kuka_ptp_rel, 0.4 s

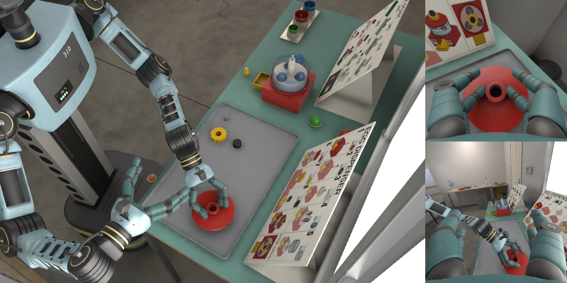R joints 39 45 -4 84 -54 83 -141, 532 -244 330, 21 98 -7, 97 -21 -13, 112, tips 19 -66 131, 19 66 131, -19 66 131, -19 -66 131. L joints 47 -5 -56 66 23 -46 106, 609 -165 58, 60 -53 -60, -67 -74 -1, 51, tips 19 34 131, 19 -34 131, -19 -26 131, -19 25 131. Torso joints 653. Base. Camera 822 -546 1061, -24 50 -83, 94 34 -7

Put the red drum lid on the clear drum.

R: PTP_REL {A1 0.08, A2 -0.01, A3 -0.04, A4 -0.01, A5 -0.02, A6 -0.01, A7 0.06}
L: PTP_REL {A1 -0.63, A2 8.19, A3 4.36, A4 18.09, A5 -3.63, A6 -14.74, A7 8.37}
L: GRIP(51.3)
